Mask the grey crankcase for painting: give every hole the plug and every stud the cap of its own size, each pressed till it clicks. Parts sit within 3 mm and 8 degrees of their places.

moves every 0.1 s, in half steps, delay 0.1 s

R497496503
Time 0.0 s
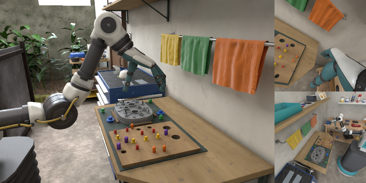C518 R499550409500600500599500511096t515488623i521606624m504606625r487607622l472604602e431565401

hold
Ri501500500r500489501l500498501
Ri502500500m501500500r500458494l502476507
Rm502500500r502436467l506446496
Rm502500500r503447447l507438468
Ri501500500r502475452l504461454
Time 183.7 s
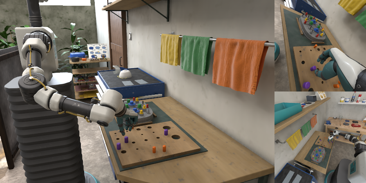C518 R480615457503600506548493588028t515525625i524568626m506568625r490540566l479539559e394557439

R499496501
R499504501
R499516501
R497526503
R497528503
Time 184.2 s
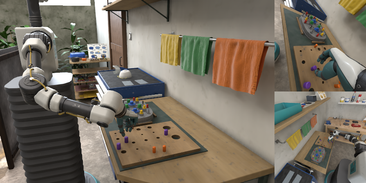C518 R480617457503600506548493588028t515525625i524568626m506568625r490540566l479539559e394558440

R500524503
R500518503
R499510501t500507500i500494500m500495500
R497506503
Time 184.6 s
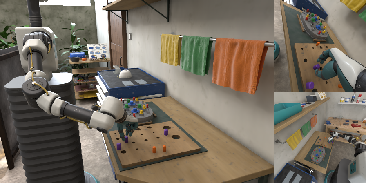C518 R480622457503600506548493588028t515525625i524568626m506568625r490540566l479539559e395562442

Ri500494500m500495500
R499498501t500506500i500494500m500495500
Rt500506500i500494500m500495500
Ri500493500m500495500
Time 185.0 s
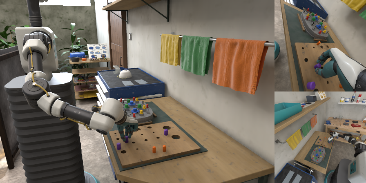C518 R480624457503600506548493588014t515532625i524561626m506562625r490540566l479539559e395563443

Rt500504498i499497499m500499499
R499492501t501509497i499496498m500497498r500500499l500500499
R499482501t502514495i498496497m500496497r500500497l500500497
R499472516i499495498m500495498
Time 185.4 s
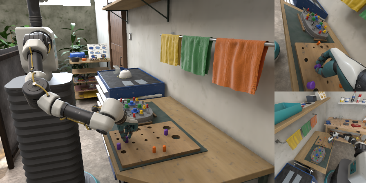C518 R480623457503600506548493588011t515533625i524558626m506561625r490540565l479539559e395563442

R496470541i499494498m499494498r500500497
R495468568500502500500i499493498r500500497l501501498
R493468589l501501498
R493468600r500500497l501501498
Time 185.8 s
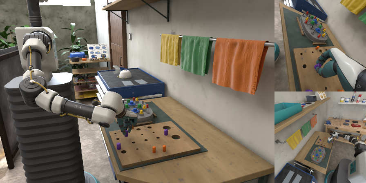C518 R480618464503600506548493587009t515535624i524558626m506560625r490540562l479540556e393560440

R493468606501502499500r500500497l500500498
R493470606
R492472608500502500500r499501497l500500498
R493472609
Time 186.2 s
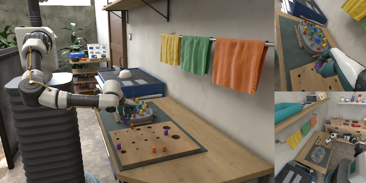C518 R478612485504600506549493587009t515535624i524558626m506560625r491540559l479540553e392561441

R495472607
R493472606503502500500r500501499l500501499
R492476599
R493480586500502500500
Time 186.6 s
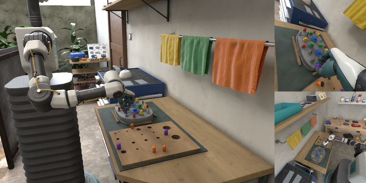C518 R477607507504600506550493586009t515535624i524558626m505560625r490541557l478541552e396571450

R496484572t501511497r500502499
R496488555
R497496537
R496500521
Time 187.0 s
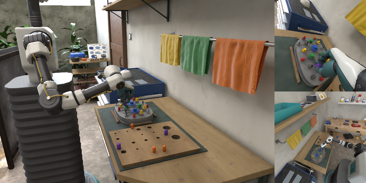C518 R476604522504600506551493586009t515535624i524558626m505560625r490543556l478542551e400580461

R497502508
R497502503
R499502501
hold
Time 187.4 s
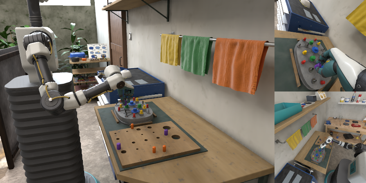C518 R475605525504600506551493586009t515535624i524558626m505560625r490543556l478542551e400582463

hold
hold
R497512500
R494524500
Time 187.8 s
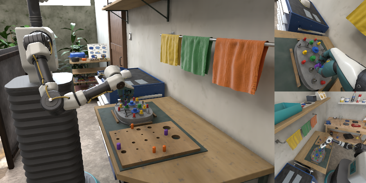C518 R476605525504600506551493586009t515535624i524558626m505560625r490543556l478542551e400582463

R496526501
R499520501
R499516501
R499514501
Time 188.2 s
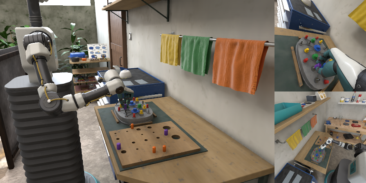C518 R475611525504600506551493586009t515535624i524558626m505560625r490543556l478542551e398584464

R500512503
R500510503
hold
hold
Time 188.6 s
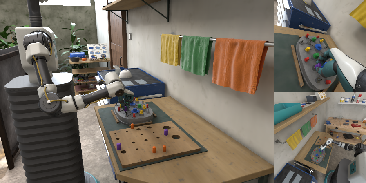C518 R475614525504600506551493586009t515535624i524558626m505560625r490543556l478542551e397585465

hold
R499506501
R499514501t500508498i498494498m501496498
Rt500503499i499498499m500498499
Rt500499500i500501500m500501500
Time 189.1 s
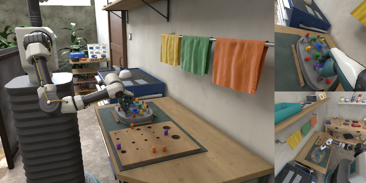C518 R475616525504600506551493586009t515535625i524558626m506560625r490543556l478542551e396585465

Rt501497500i500504500m499503500
Rt501495500i500505500m500505500
Rt500491500i500510500m500510500r500498504l500499502
Rt500493500i500508500m501506500l501498506
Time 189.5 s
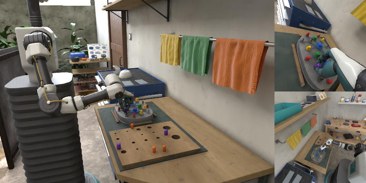C518 R475616525504600506551493586015t515532625i524561626m505563625r490543556l478542551e396585465

Rt500496500i500504500m501503500r500498507
Rr500500504l500499502
Rm500499500r500500502l500500502
R499496501500502500500r500500502l500500502
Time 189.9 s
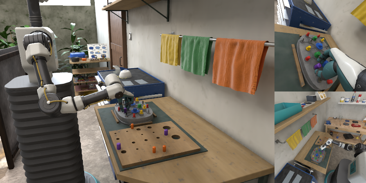C518 R475616525504600506551493586028t515526625i524568626m506569625r490541562l479539557e396585465

R499486501500508500500l501499502
R503474500500514500500r500500502l500500502
R517462486500516500500r500500502
R534458466500516500500l500500501
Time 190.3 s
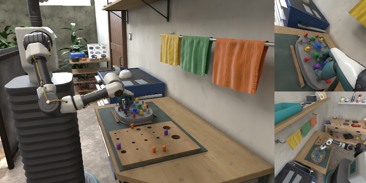C518 R475614525504600506555493583028t515525625i524568626m506568625r490541564l479539559e396585464

R555468445500518500500r500499501
R572482430500518500500r500499501
R580494422500516500500
R582500421500512500500
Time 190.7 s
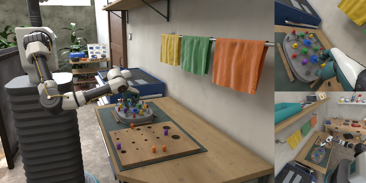C518 R486608514504600506565493575028t515525625i524568626m506568625r490540566l478539560e402578459

R579506423499514499500
R580508422499518499500
R579510421499516499500
R578512422499512499500
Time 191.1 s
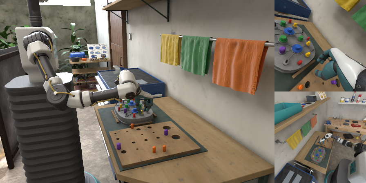C518 R503609497505600505573493568028t515525625i524568626m506568625r490540566l478539560e410574461

R576514426499514499500
R572514430499516499500
R559510440499516499500
R547508453499516499500
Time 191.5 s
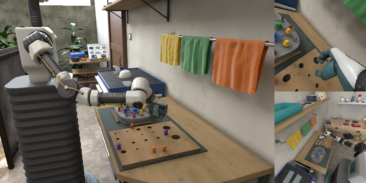C518 R520612481505600505580493560028t515525625i524568626m506568625r490540566l478539560e422568466

R531506469496518499500
R518502482496518499500
R507500493
R501500499
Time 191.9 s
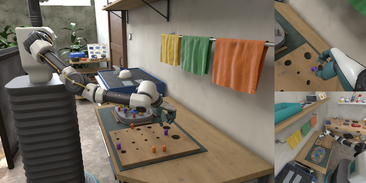C518 R528614473506600503587493550028t515525625i524568626m506568625r490540566l478539560e429562469

R497502503500500500500
R497498503
hold
hold
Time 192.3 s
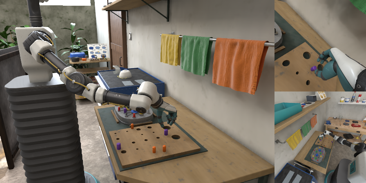C518 R529615473506600503587493548028t515525625i524568626m506568625r490540566l478539560e429562470

hold
R496496501
hold
R493494501
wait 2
R497496503
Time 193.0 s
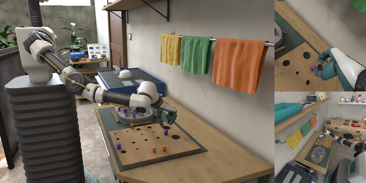C518 R528615473506600503587493549028t515525625i524568626m506568625r490540566l478539560e429563469

hold
R497502503
R497514503
R497524503
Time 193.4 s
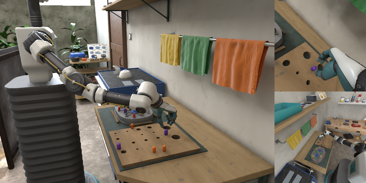C518 R528617473506600503587493549028t515525625i524568626m506568625r490540566l478539560e429563470

R497528503
R496522501
R496516501
R496508501t500506500i500494500m500495500
